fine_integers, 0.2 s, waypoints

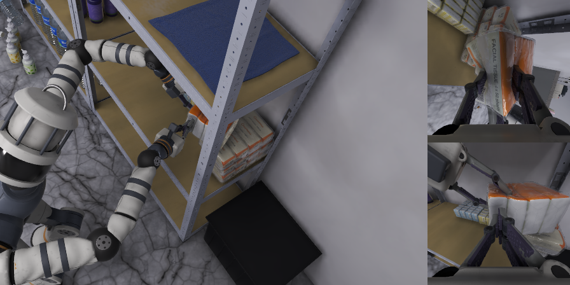R 491 372 281, 40 87 -29, 91 -42 -1, 0. L 515 444 291, 74 -19 -65, 63 -16 76, 49. Camera 509 -371 1377, 6 53 -84, 98 14 16
49092,37218,28110,-17762,-11335,-13107,0,51532,44391,29091,18692,14544,6714,4878

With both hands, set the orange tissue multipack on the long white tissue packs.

51498,36582,26492,-17871,-11221,-13268,21,53824,43125,27582,18726,14317,6743,4541
